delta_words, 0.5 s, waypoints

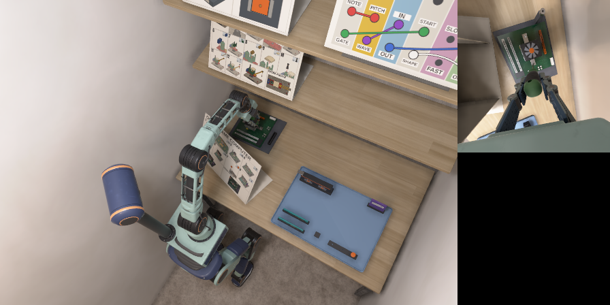R -180 1598 920, 13 98 16, 55 -21 81, 31. Base. Camera 1800, -18 89 42, 98 19 0

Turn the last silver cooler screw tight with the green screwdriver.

R right 2 down 5 away 3 tipaway 1 close 7 B500500500
